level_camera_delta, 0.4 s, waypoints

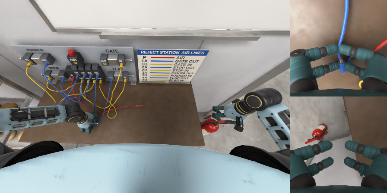R 391 545 163, 0 100 0, -95 0 31, 20, tips 19 -18 109, 19 18 109, -19 18 109, -19 -18 109. L -330 674 164, -5 100 1, 20 0 98, 0, tips 19 6 108, 19 -6 109, -19 -5 107, -19 18 105. Base. Head 1 62. Camera 676, 0 88 47, 100 0 0

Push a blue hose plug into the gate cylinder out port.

R500500499500500500501t500499499i500500500m500500500r500500500 L530387542500455498500t500488489i500517483m500515486r500485491 B500500500
